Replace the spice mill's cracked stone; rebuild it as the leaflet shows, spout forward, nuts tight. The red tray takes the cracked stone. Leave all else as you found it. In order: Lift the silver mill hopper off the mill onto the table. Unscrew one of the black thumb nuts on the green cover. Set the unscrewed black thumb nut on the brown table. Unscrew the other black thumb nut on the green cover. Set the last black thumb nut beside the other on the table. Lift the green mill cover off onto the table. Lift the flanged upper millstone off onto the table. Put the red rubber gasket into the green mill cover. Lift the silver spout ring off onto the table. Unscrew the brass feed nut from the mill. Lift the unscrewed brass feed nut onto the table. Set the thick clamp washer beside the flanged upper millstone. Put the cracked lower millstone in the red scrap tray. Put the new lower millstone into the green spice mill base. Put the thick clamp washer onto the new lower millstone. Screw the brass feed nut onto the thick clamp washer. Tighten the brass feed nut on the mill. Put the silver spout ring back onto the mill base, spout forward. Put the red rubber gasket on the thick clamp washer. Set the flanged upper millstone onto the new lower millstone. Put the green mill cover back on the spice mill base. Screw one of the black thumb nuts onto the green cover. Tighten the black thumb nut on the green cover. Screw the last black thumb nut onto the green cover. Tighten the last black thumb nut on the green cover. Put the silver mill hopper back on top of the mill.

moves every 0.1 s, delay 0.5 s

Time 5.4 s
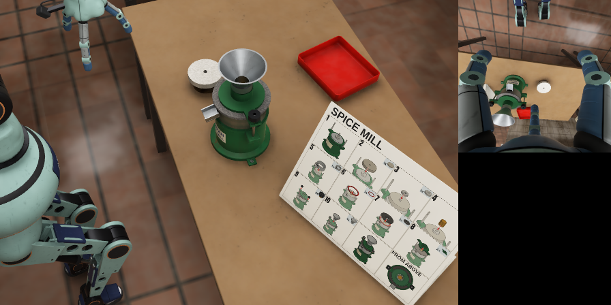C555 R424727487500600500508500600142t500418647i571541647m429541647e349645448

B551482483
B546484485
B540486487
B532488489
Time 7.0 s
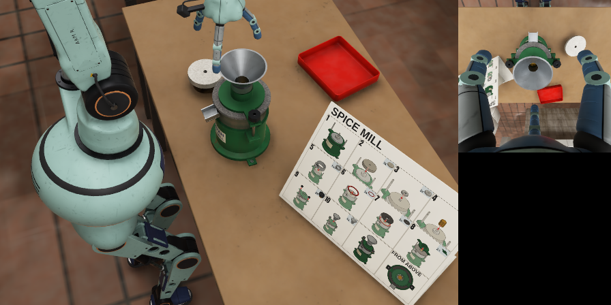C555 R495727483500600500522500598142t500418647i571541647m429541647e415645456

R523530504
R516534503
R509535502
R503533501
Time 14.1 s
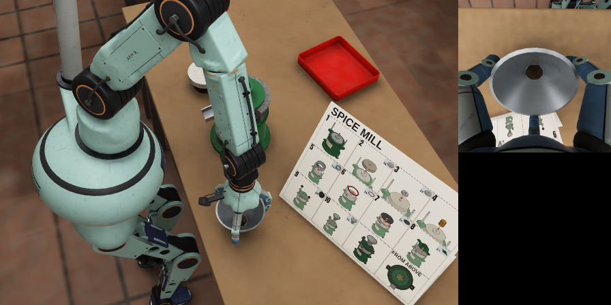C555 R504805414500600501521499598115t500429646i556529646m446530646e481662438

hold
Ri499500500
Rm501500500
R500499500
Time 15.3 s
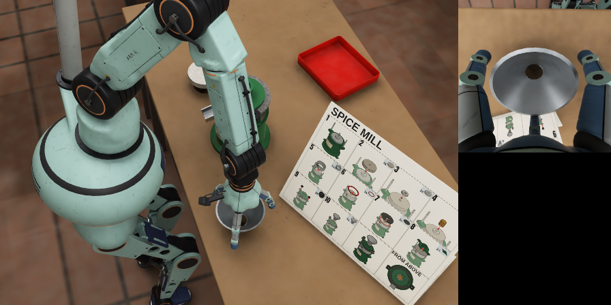C555 R504804414500600501521499598142t500418646i571541646m429541646e481662438

R500487500
R500494500
R500498500
hold
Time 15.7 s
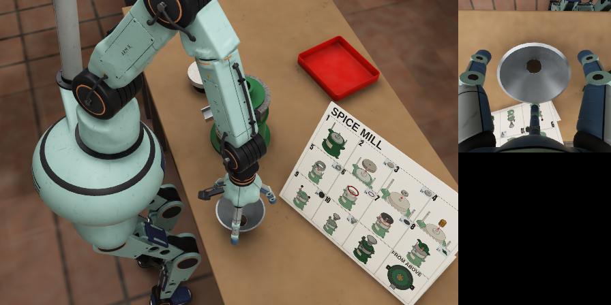C555 R504797414500600501521499598142t500418646i571541646m429541646e476658441

hold
R500490501t500506500i494497500m505497500
R501478504t500512500i489494500m511494500
R501465511t500512500i489494500m510494500
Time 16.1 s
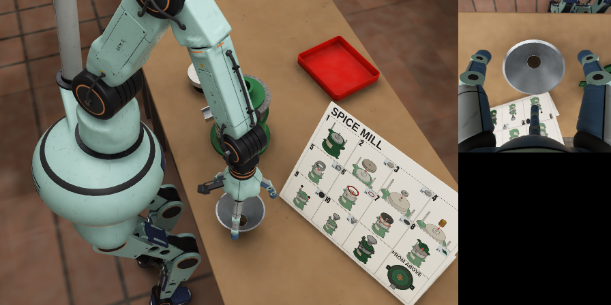C555 R503792414500600501521499598142t500418646i571541646m429541646e471655445

R501458519t500509500i490494500m510494500
R501458529t500506500i490494500m510494500
R501463537t500505500i489494500m510494500
R501468542t500506500i490494500m510494500
R501473546t500507500i490494500m510494500
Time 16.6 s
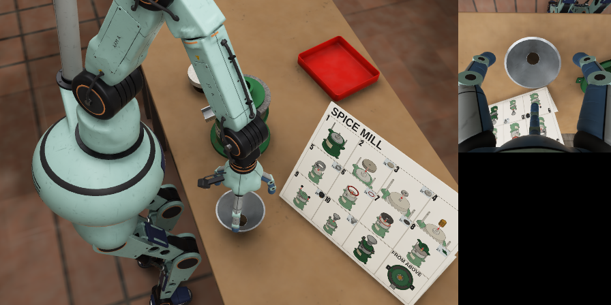C555 R504785415500600501521499598129t500427647i562536647m437537647e467653447

R501478550t500508500i490494500m510494500
R500481551t500509500i490494500m510494500
R499484552t500509500i490494500m510494500
R498487553t500509500i490494500m510494500
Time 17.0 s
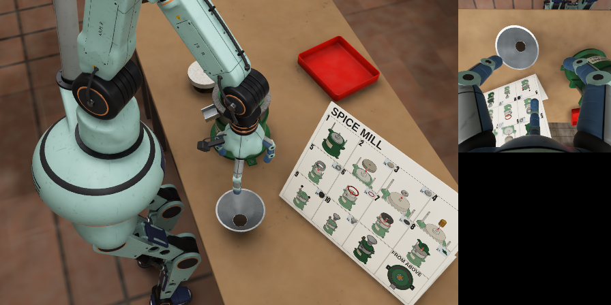C555 R504767428500600500521500598105t500435647i550529647m449530647e452646460

R498490553t500508500i490494500m511494500
R497491554t500511500i495498500m505497500
R496493554501500500500t500512500i496498500m505497500
R495495555t500512500
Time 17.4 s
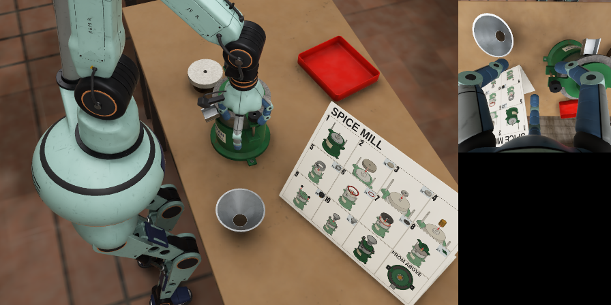C555 R504758450500600499521500598080t500446647i538522647m461523647e437644466

R494499554t500502499i495497499m505497499
R494501554t500505498i491494497m509495497
R493505550t500504499i497498499m503498499
R494508543t500509499i494496498m507496498
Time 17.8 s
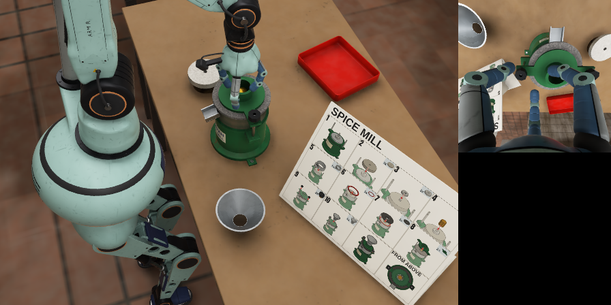C555 R503753473500600499521501598057t500458647i529517647m471517647e431643464

R496511530t500502501i505503502m495503502
R497511517
R499507507
R500503502
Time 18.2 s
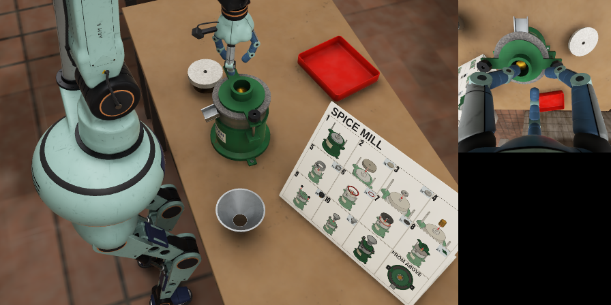C555 R501752496501600499521501598041t500466646i522513645m478513645e435644462

hold
hold
hold
R500508500
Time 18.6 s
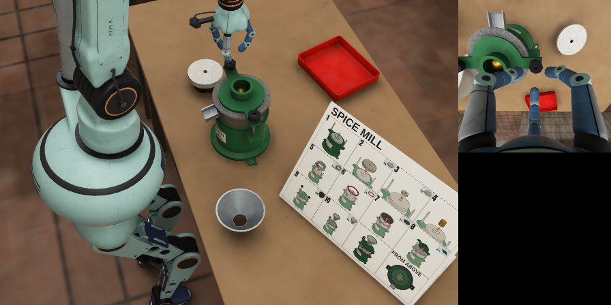C555 R500757507500600499521501598043t500470646i525514646m475514647e442644465

R499516500
R499521500
R500524500
R500520500
R500514500
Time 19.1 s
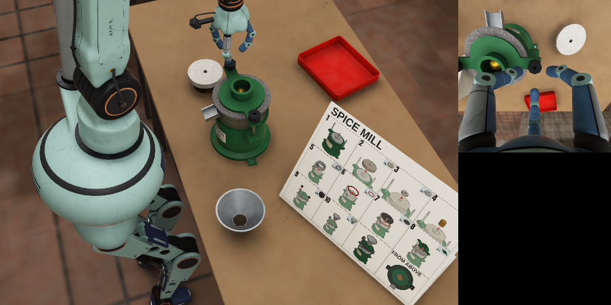C555 R500757507500600500521500598045t500470646i527515647m473515647e442644465

R500507500
hold
hold
Rt500506500i494497500m506497500
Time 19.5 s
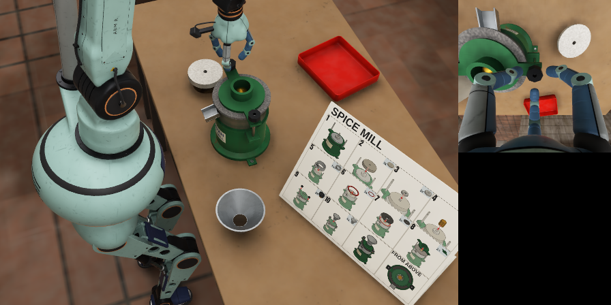C555 R499766507500600500521500598045t500469646i527515647m473515647e447645469

Rt500512500i489494500m511494500
Rt500509500i492496500m508495500
Rt500507498i490494496m510494496
Rt500515493i480488489m521488488
Rt500524487i470483479m531482479
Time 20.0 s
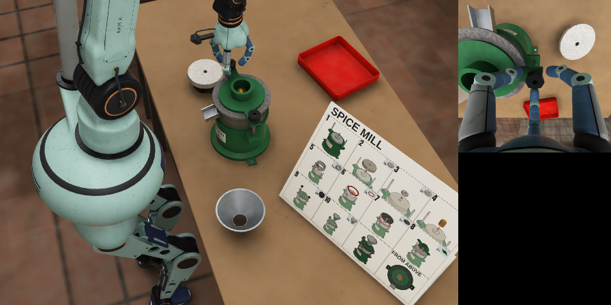C555 R500769507500600500521500598045t500469646i527515647m473515647e449646470

Rt500524486i469482478m531482477
Rm531483478
hold
hold
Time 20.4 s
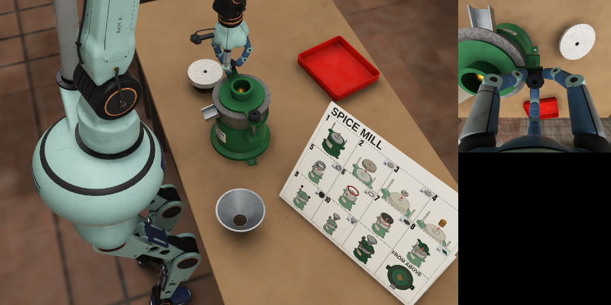C555 R500769507500600500521500598027t500479647i519511647m481511647e449646470

Rt500523487
hold
R499498500
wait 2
R499498500500479500500i469481477m532483477
R499498500500458500500
R499498500499451500500
R499498500499449500500
R499498500500449500500
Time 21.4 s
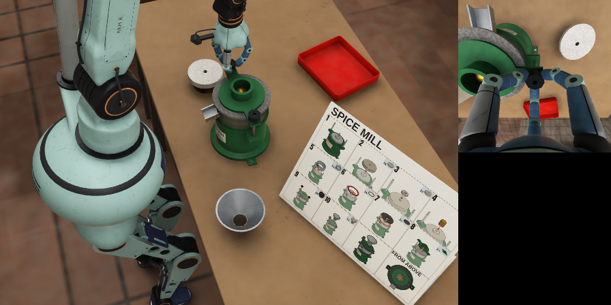C555 R500770507500600500521500598024t500481645i517510646m482510646e450646470

R499498500500449500500
R499498500500450500500
R499498500500450500500
R499498499500450500500
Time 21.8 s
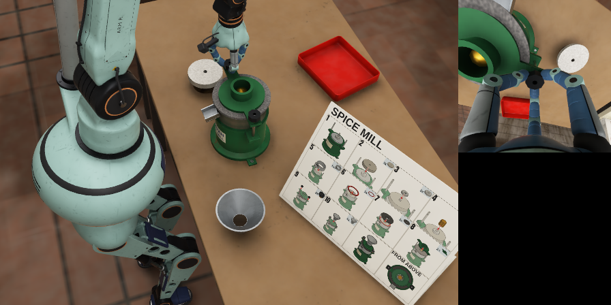C555 R500770507500600500473500596024t500481645i517511646m482510646e450646470

R499498499500449499500
R499498500500451499500
R500498500500453500500
R500498499500470500500
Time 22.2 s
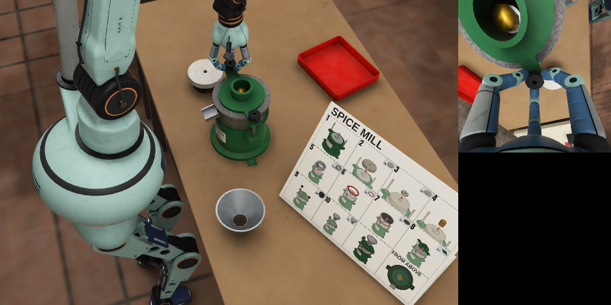C555 R499770508500600500413500550024t500480645i517510646m482510646e450646470

hold
hold
R500498500500500500500
Rt500519490i476485484m525487484
